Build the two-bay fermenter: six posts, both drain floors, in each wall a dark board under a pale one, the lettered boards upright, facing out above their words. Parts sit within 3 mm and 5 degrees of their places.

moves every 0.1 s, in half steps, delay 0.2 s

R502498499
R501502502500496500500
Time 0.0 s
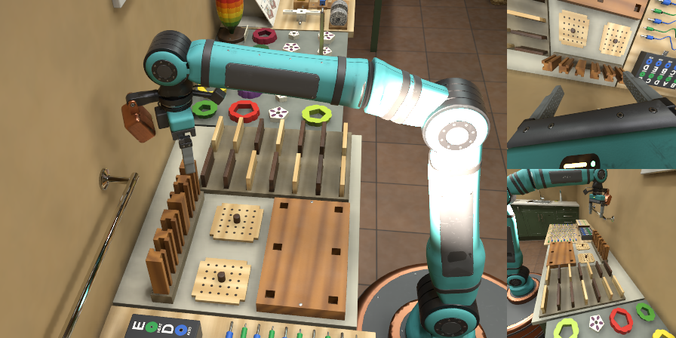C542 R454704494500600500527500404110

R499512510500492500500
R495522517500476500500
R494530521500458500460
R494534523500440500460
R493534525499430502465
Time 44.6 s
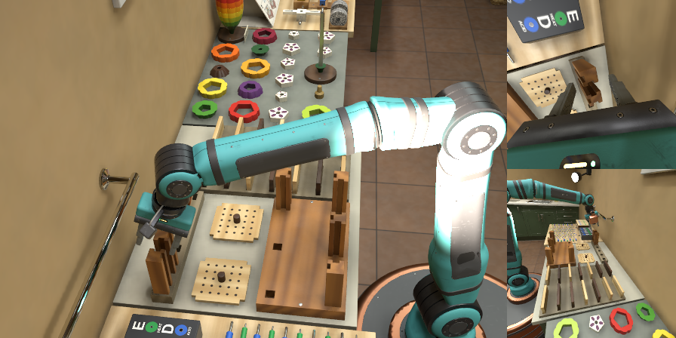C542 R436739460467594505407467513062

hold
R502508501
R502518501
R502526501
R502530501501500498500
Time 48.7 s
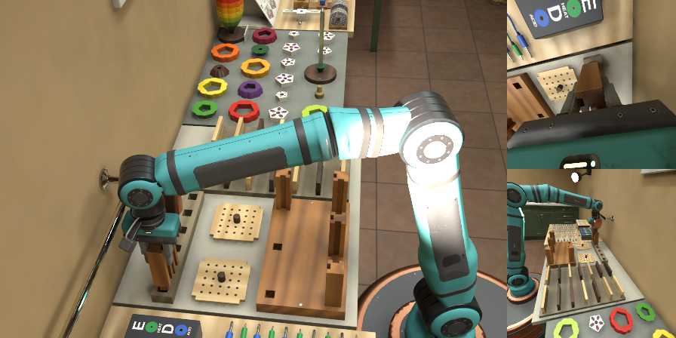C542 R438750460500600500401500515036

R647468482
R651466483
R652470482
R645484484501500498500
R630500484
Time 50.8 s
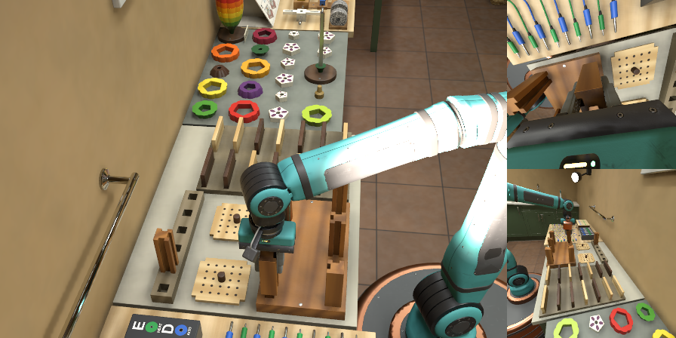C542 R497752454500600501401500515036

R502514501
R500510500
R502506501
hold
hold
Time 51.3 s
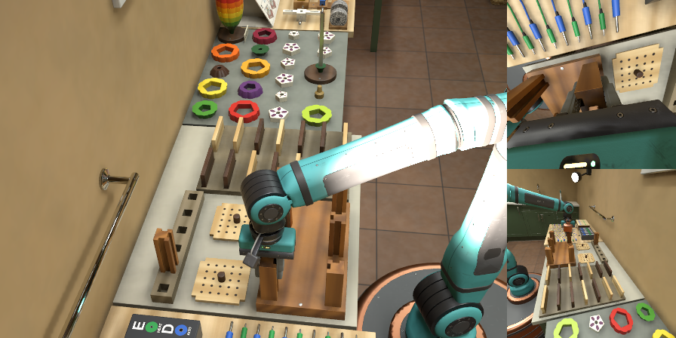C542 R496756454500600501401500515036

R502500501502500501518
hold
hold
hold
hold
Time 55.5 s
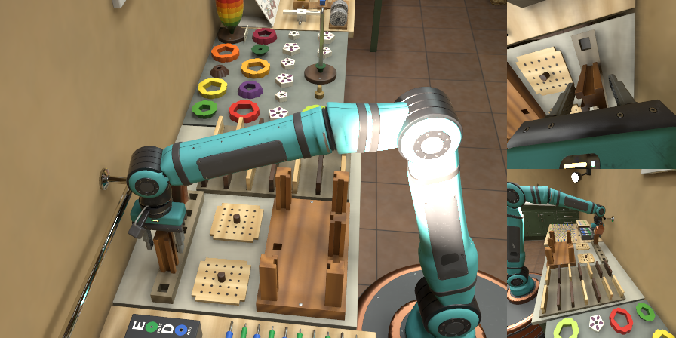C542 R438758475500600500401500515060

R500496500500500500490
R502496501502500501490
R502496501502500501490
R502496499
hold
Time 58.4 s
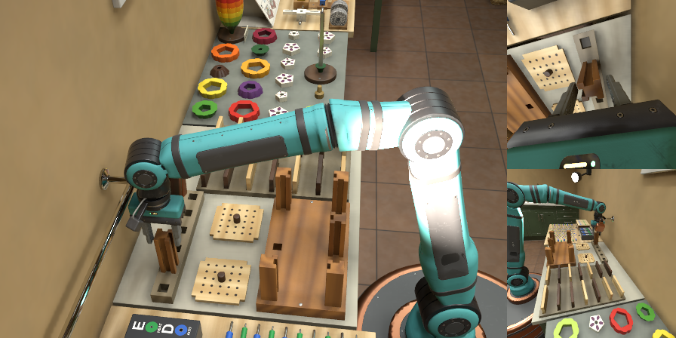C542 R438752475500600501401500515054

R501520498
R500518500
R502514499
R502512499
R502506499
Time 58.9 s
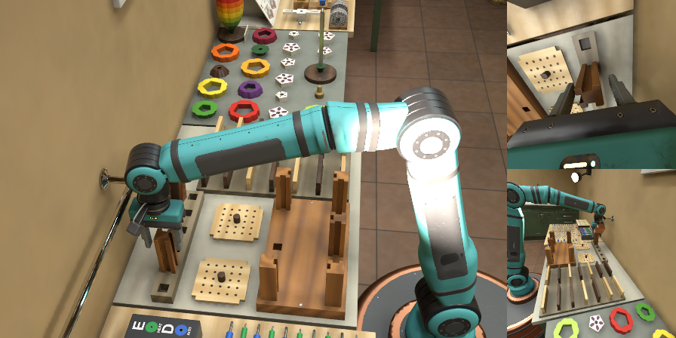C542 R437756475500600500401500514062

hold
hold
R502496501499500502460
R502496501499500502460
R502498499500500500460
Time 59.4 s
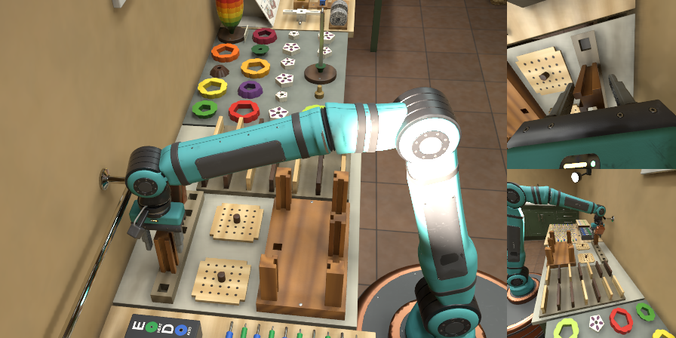C542 R437758475500600500401500514062

R502498499502500501464
hold
hold
hold
hold
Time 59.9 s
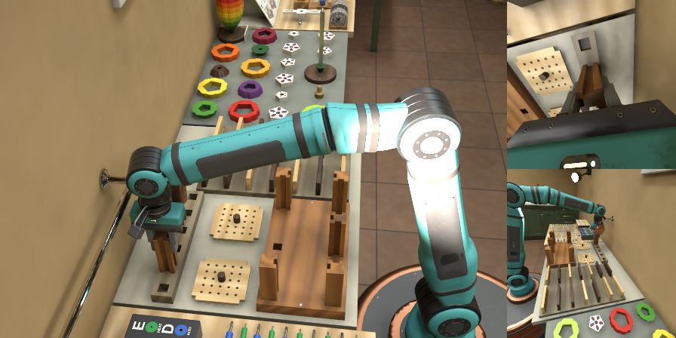C542 R438757475500600500401500514036

R502488501500500500500
R502478501
R502468499
R502464499
R502468499
R502474499
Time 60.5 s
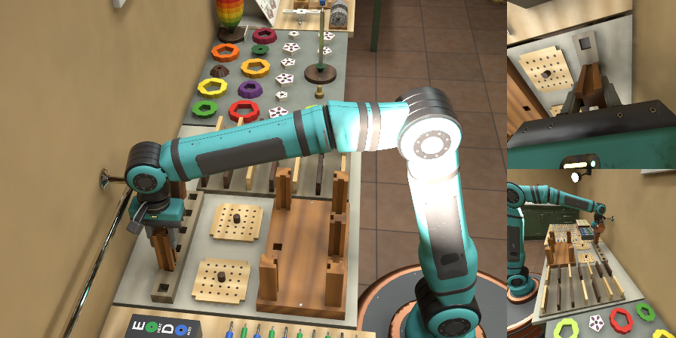C542 R437754475500600500401500514036

hold
hold
hold
R520498503
R543496509
R583490515
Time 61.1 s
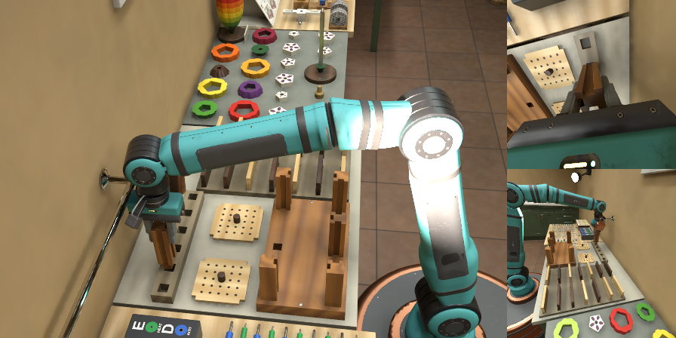C542 R438750475500600500401500514036

R616486522
R644476527
R653470530
R655466530
R655470530501502498500
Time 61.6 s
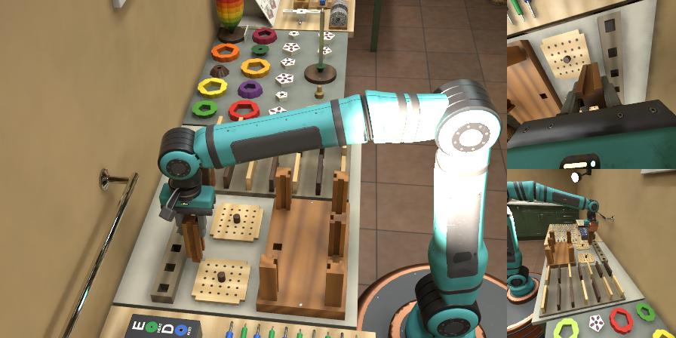C542 R458748479499600500401499514036

R651484531
R638500528
R602516520
R563522512
R528520505
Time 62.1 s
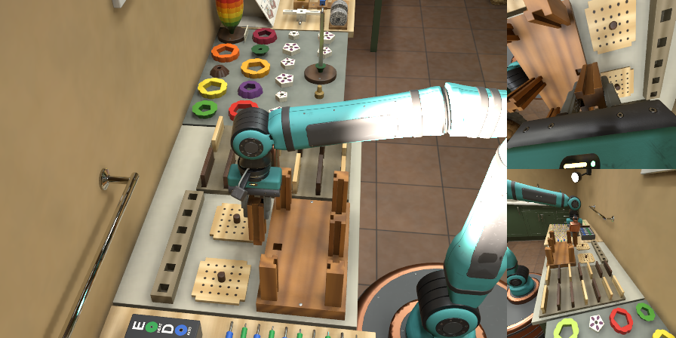C542 R493744487499600500401499515036

R510512503
R502504501
hold
hold
hold
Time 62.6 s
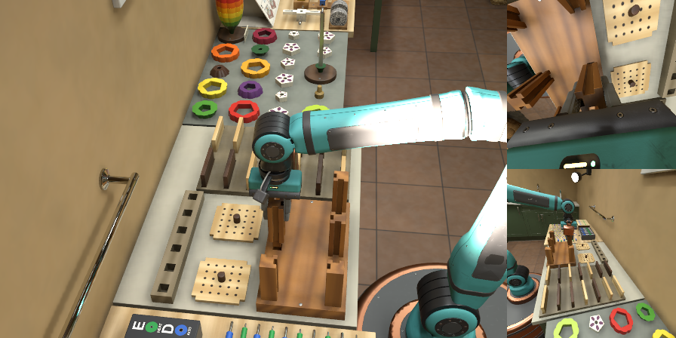C542 R502748488500600500401500515036

R502502501
R502508501
R502512501
R502514501
R502518501
R502520499
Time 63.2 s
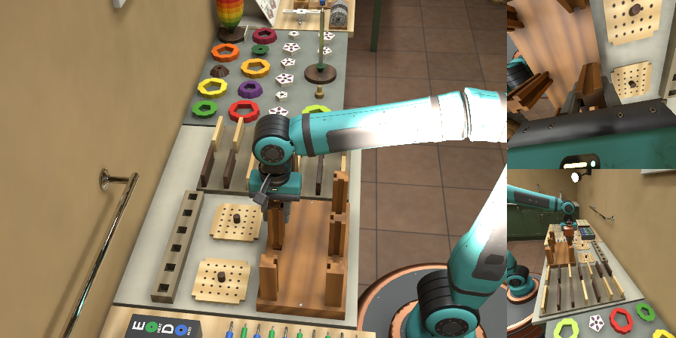C542 R501750488500600500401500515036

R502522501
R502520501
R502516501
R502512501
hold
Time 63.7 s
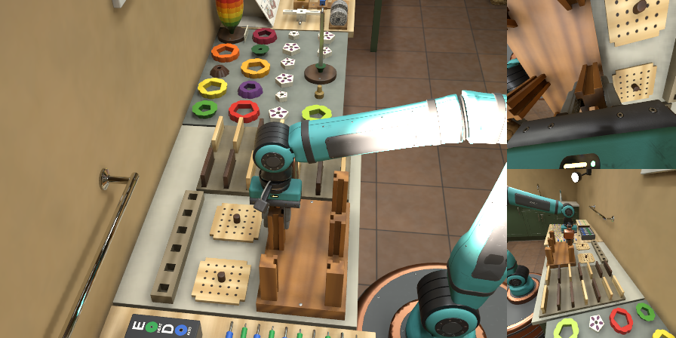C542 R501755488500600500401500515036

hold
hold
R502498499500500500518
hold
hold
hold
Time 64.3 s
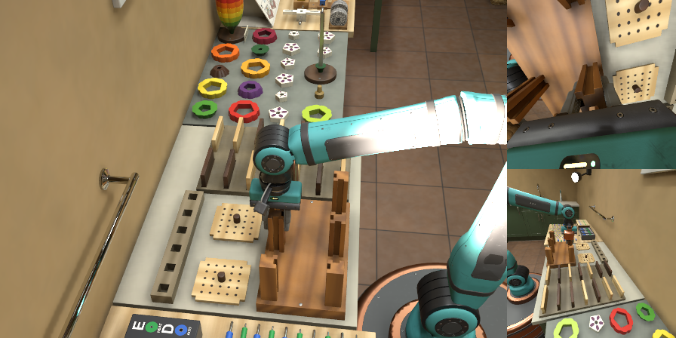C542 R502756488500600500401500515042

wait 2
R502484501
R502466501
R502436501
R499414498
R486412492
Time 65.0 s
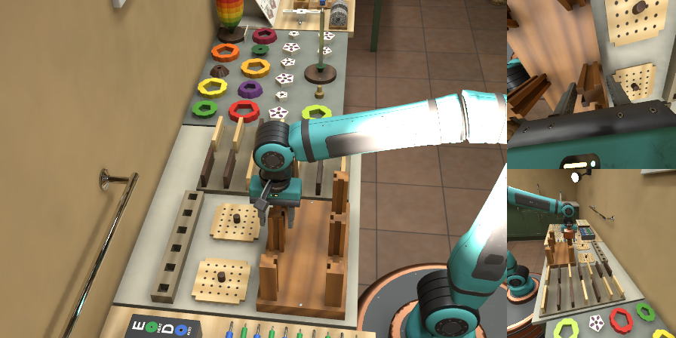C542 R502753488500600500401500515054

R468430481500500500486
R438460461
R409486443
R391516434
R391542434498498501500
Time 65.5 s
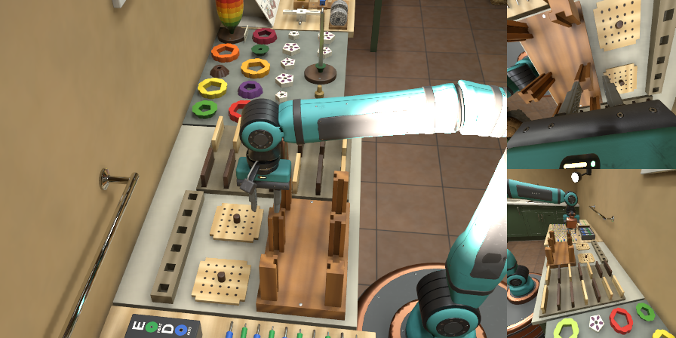C542 R493737483500600500401500515040

R407574443
R429600455
R454614471
R475610483
R491584494
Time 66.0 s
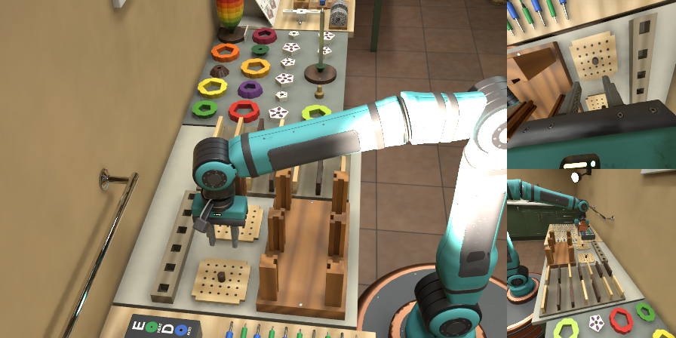C542 R471752470500600500401500514040

R499556498
R502526499
hold
hold
R502498501
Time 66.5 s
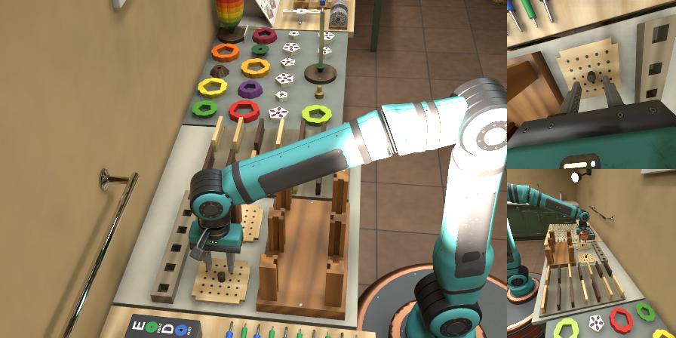C542 R468768468500600499401500514040

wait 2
R502506501
R502516501502500501500
R502524501
R500526500
R502526501
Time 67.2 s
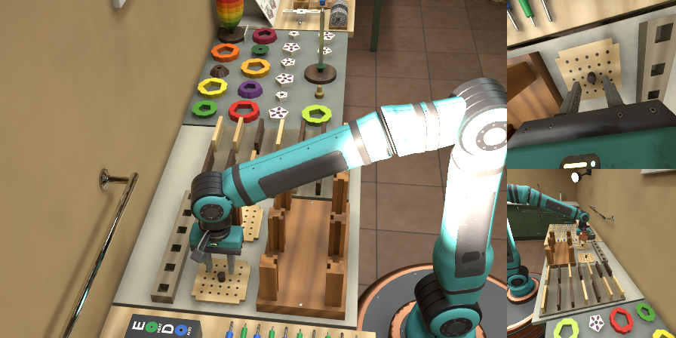C542 R469771469500600500401500514040

R502526501
R502522501
R502516499
hold
hold
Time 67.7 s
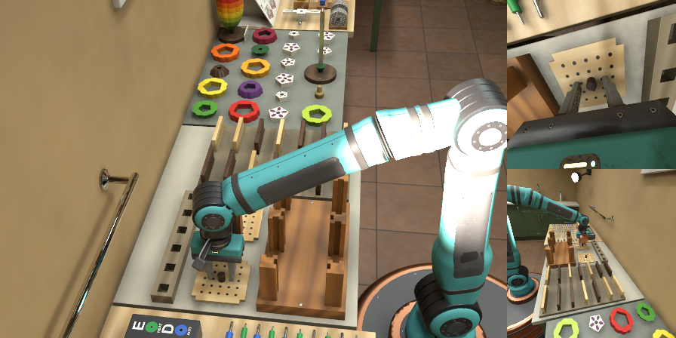C542 R468777469500600500401500514040

R500498500
hold
hold
hold
R502496501500500500460
hold
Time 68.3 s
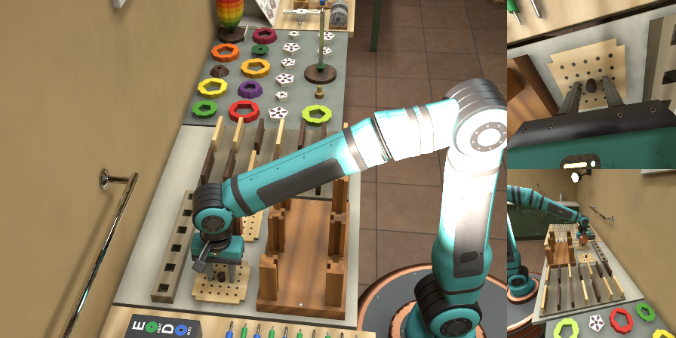C542 R468778469500600500401500514040

hold
hold
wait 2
R502482499
R502460499
R504422499
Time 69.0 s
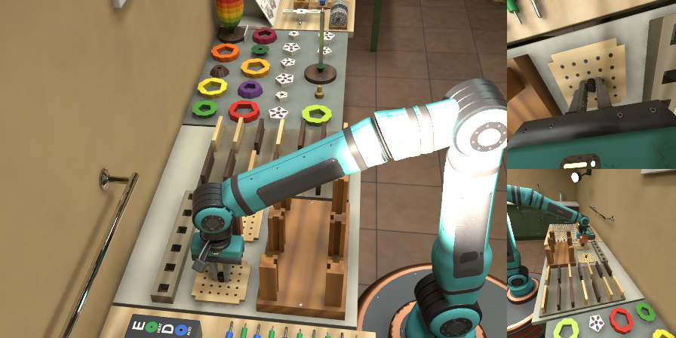C542 R468778469500600500401500514016

R506390500
R512364501
R518354501
R533356500
R550370499
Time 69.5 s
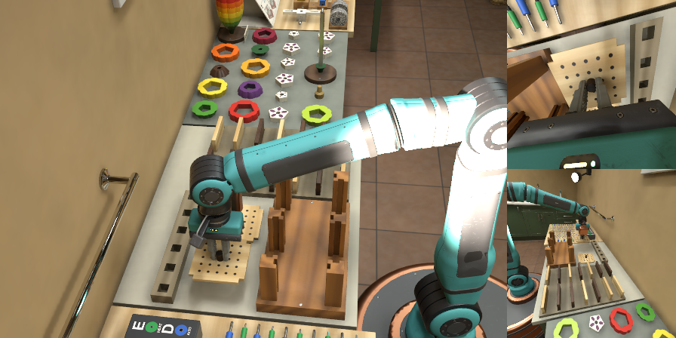C542 R470755469500600500401499514016

R577410499
R599450499
R624482499
R641496499
R643508500
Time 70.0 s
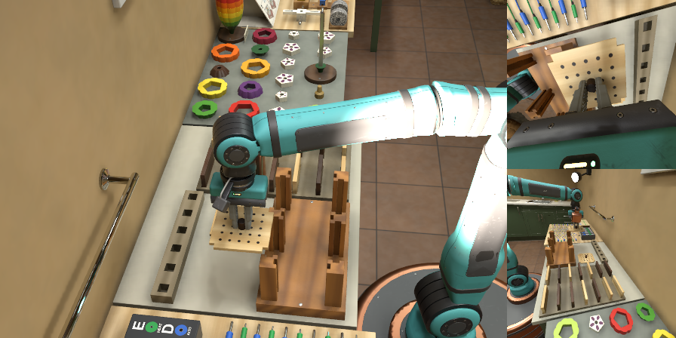C542 R486733468499600500401499514016

R630516501
R595520500
R558522501
R525518500
R508512500
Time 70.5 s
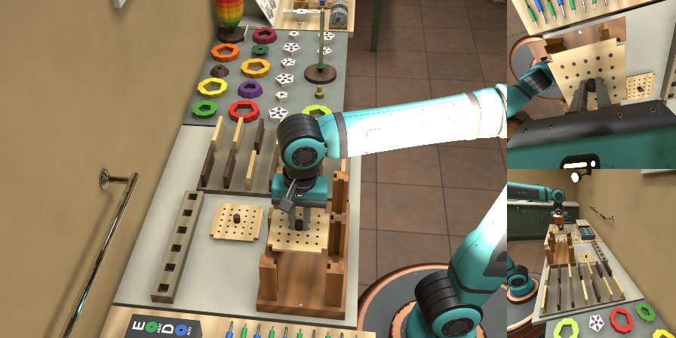C542 R515736468499600500401499514016

hold
hold
R502498501
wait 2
R502502501500502500500
R502508501
R504512501
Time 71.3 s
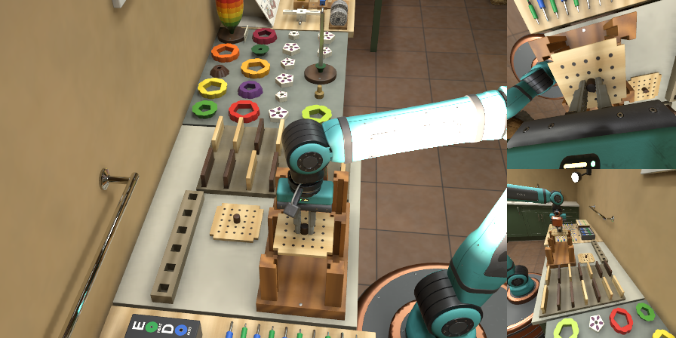C542 R516738468500600500401500514016

R504514501
R504518501
R502522501
R500536500
R502552501
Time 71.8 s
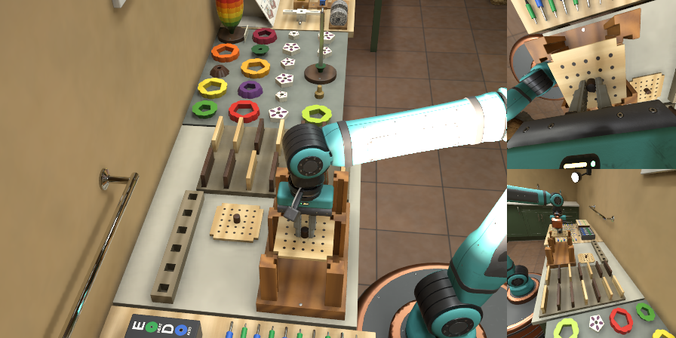C542 R516742468500600500401500515016

R502574501
R502586501
R502584501
R502570501
R502552501
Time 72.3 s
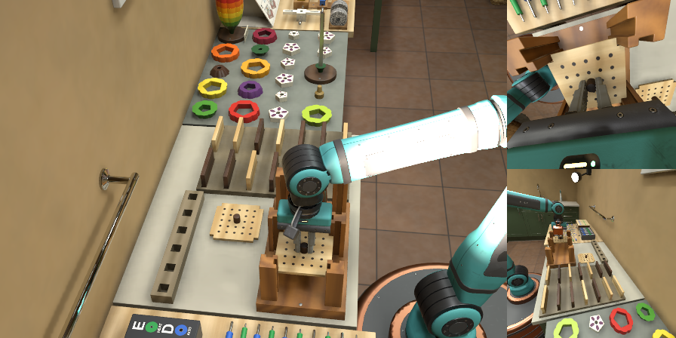C542 R516756468500600500401500515016

R502538501
R502522501
R502514501
hold
hold
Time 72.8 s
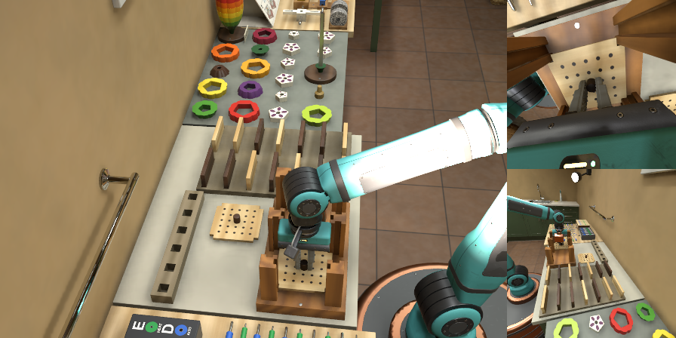C542 R516769468500600500401500515016

R502500501500500500523
hold
hold
hold
hold
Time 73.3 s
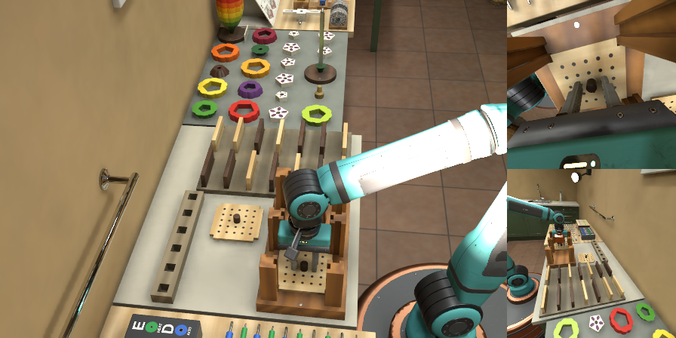C542 R516770468500600500401500515039

hold
R502482501
R499460502
R496422507
R488392513
R475372531
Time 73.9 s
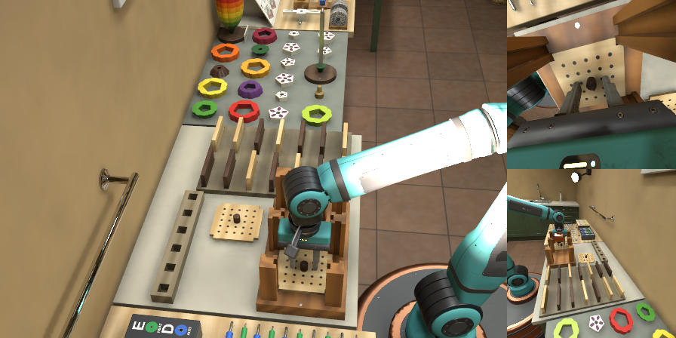C542 R516767469500600500401500515039

R458372549
R438390573
R420416593
R408452608
R404482616
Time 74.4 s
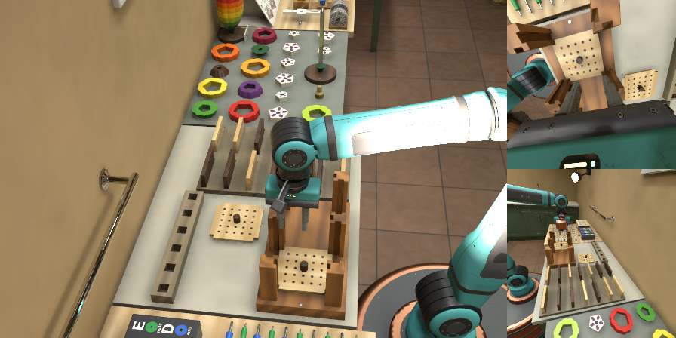C542 R509740477500600500401500515039

R404516616
R409546611
R421582595
R437610577
R458626551
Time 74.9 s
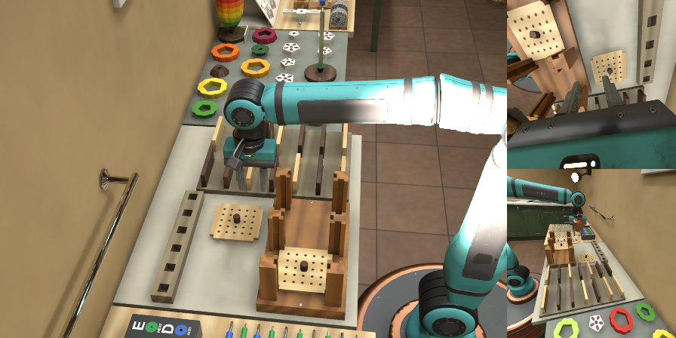C542 R486737503500600499401500515039

R475624531
R492598514
R499566504
R502532501
hold
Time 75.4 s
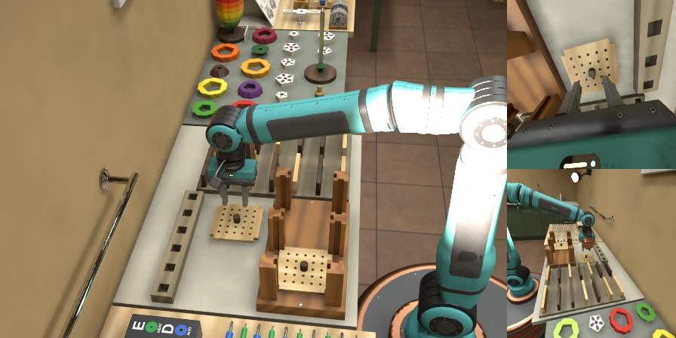C542 R476764515500600500401501515039

hold
hold
R502506499
R502516501
R502534501
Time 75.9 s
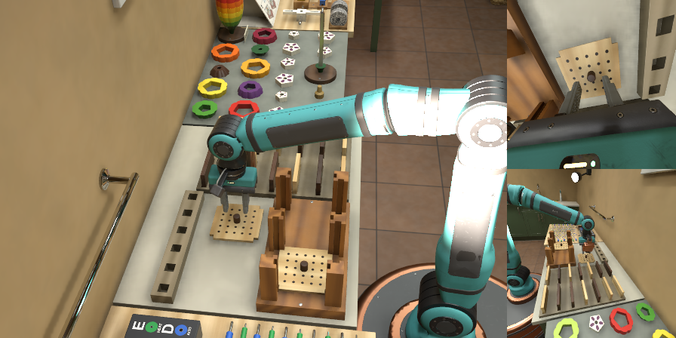C542 R476769515500600500401500515039

R502544501
R502538499
R501522498
R502508499
hold
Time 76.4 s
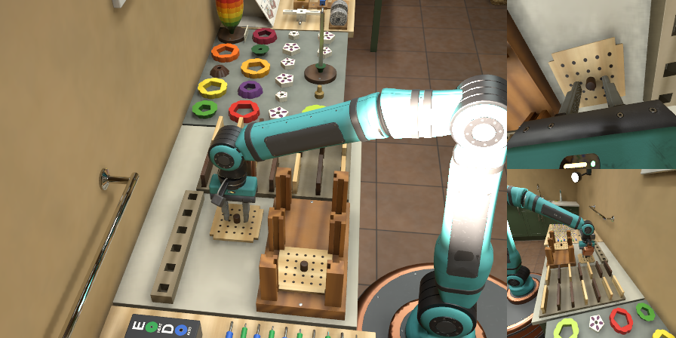C542 R476777515500600500401500515039

hold
hold
R502496499500500500461
hold
hold
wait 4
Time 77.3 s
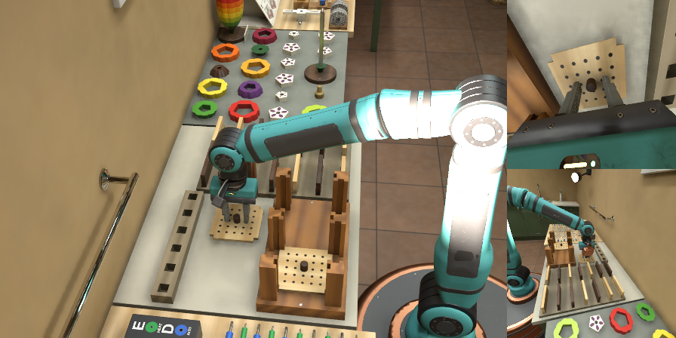C542 R476778515500600500401500515039

hold
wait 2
R502482499
R502460499
R502424499
R502392499
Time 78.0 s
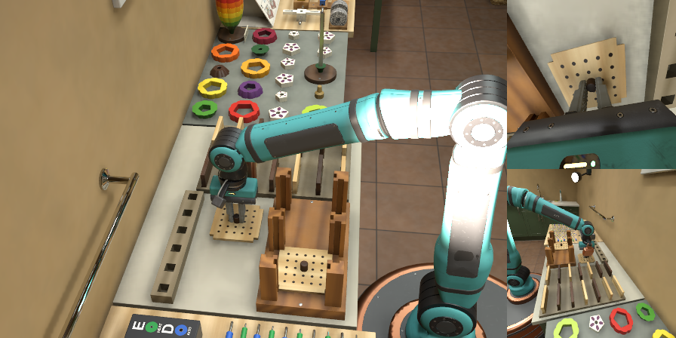C542 R476777515500600500401500515016

R507364498
R514354495
R531356492
R547370487
R573408480
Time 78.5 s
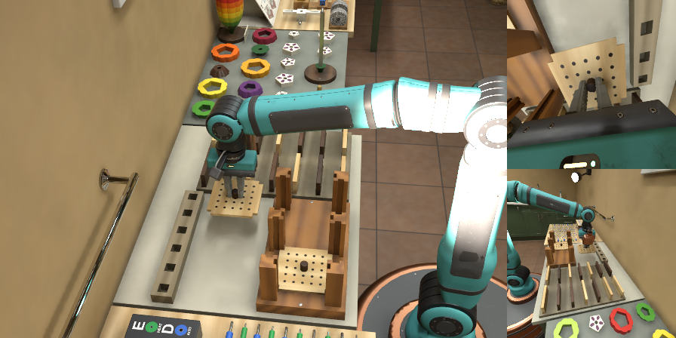C542 R477752515500600500401500515016

R596448473
R622480468
R638496463
R638508463
R625514466
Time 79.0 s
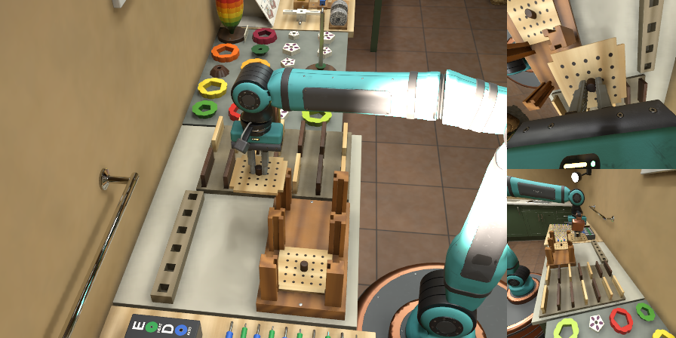C542 R495733510500600500401500515016

R589520478
R555522487
R524518496
R509512498
hold
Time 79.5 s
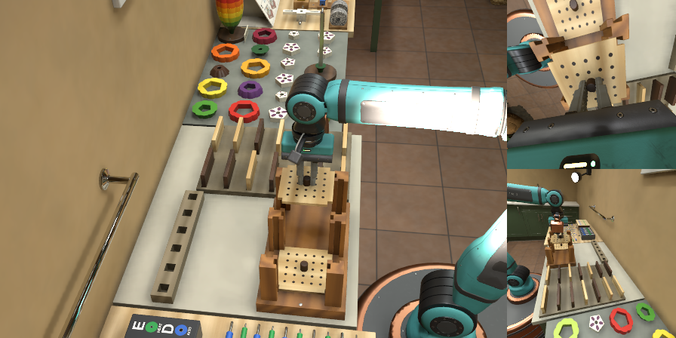C542 R520737503500600500401500515016

hold
R502498501
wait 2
R502502501
R502508501
R503514503
R503516503
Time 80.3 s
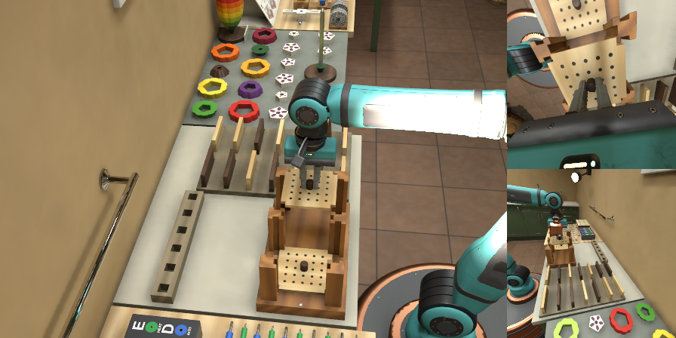C542 R521739503500600500401500515016

R502516501
R502520499
R502536501
R502554501
R502574501
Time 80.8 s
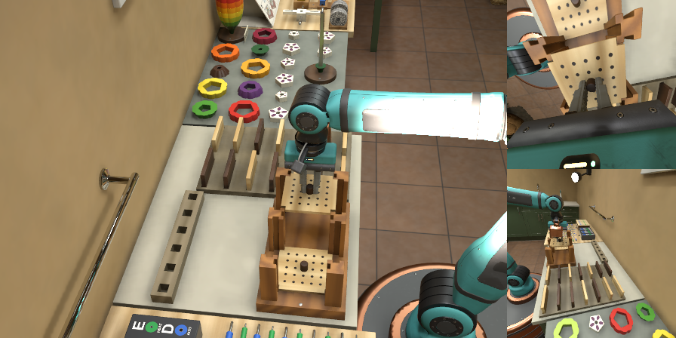C542 R522743503500600500401500515016

R502586501
R502584501
R502570501
R502550501
R502536501
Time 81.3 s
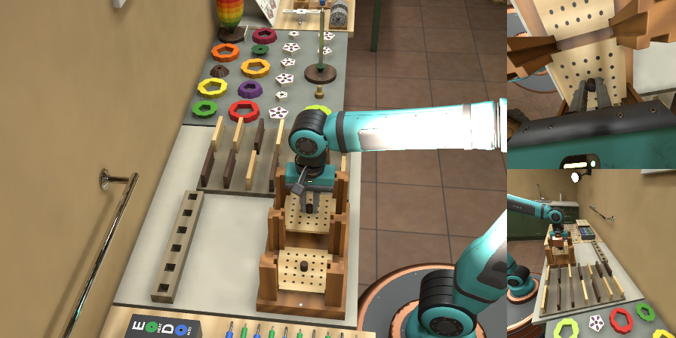C542 R521760503500600500401500515016

R502522501
R502514501
hold
hold
hold
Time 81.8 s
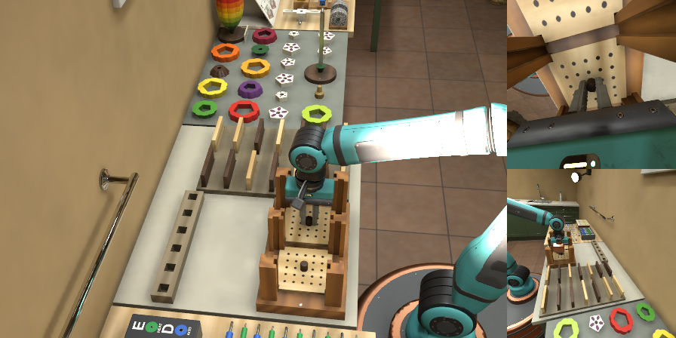C542 R521769503500600500401500515016

R502500501500500500523
hold
hold
hold
hold
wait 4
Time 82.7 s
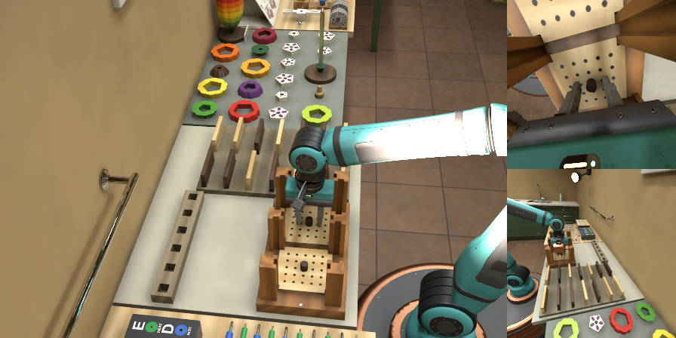C542 R521770503500600500401500515039

hold
R502482501
R504462501
R504428509
R507404520500500500495
R511408546
R514430572
R516462603
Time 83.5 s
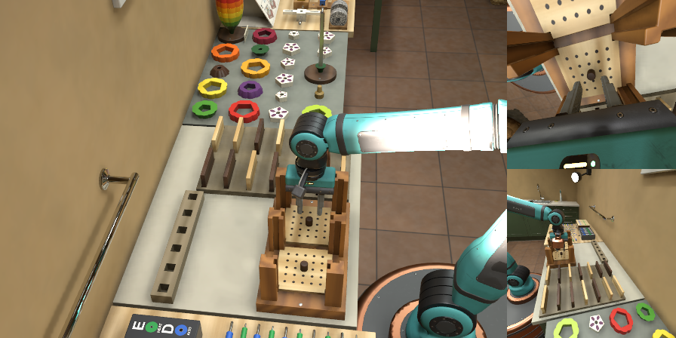C542 R522758505500600500401500515034

R514484628
R508498643
R500500651
R489500652
R479500654
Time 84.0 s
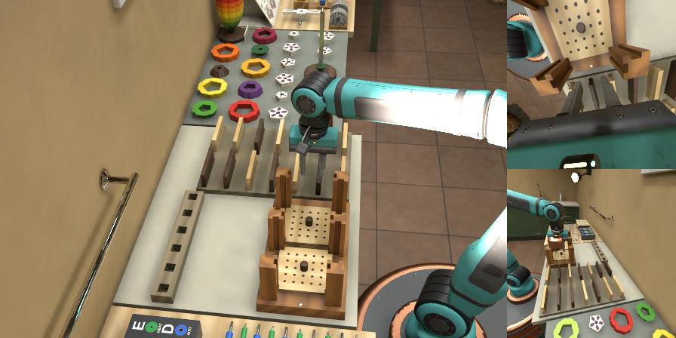C542 R525749529500600499401500515034

R465502650
R454502645
R441504640
R430508635502498501500
R419516628
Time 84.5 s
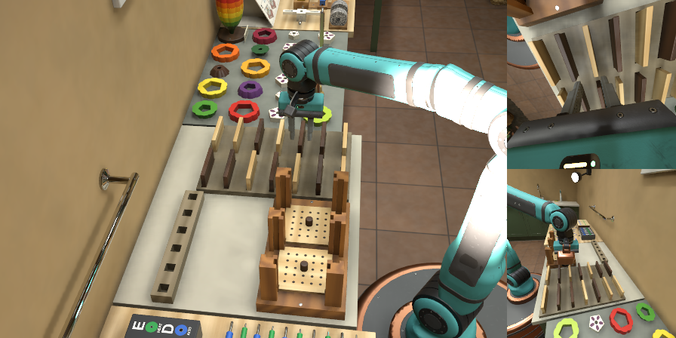C542 R518749564500600499401500515034

R413526618
R416540602
R424554584
R447554554
R472546528
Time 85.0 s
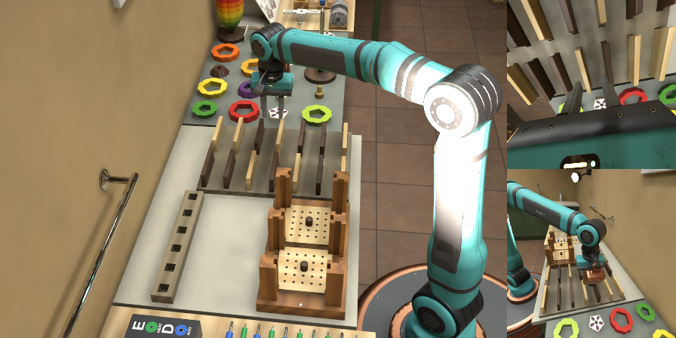C542 R500754594500600500401501514034

R492526508
hold
hold
hold
R503506497
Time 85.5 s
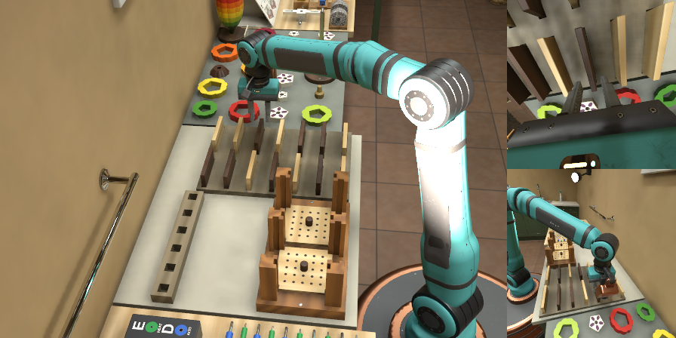C542 R492763601500600500401500514034

R503516497
R502530499
R502536499
R502532499
R502520499
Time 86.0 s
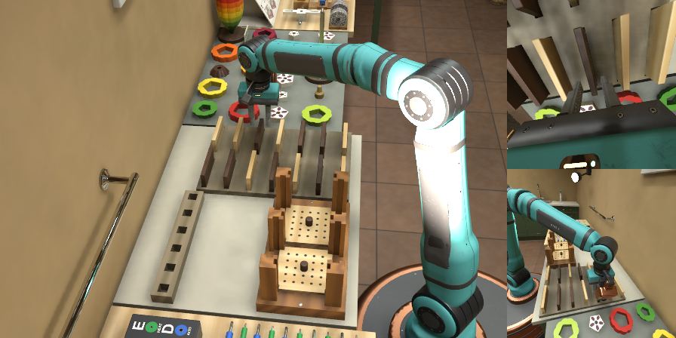C542 R492768601500600500401500514034

hold
hold
hold
R502496499500500500466
hold
hold
